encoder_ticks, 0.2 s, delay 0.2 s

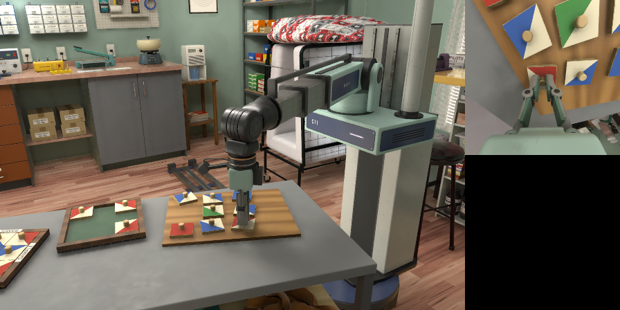R joints -25 88 104 104 0 -88 63, 655 277 36, 0 0 -100, -63 -78 0, 12. Torso joints 582. Base. Camera 1031 948 475, -44 -83 -34, -88 47 -3
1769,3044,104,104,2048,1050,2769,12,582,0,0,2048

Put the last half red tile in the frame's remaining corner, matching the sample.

1777,3071,107,107,2048,1023,2720,0,582,0,0,2048
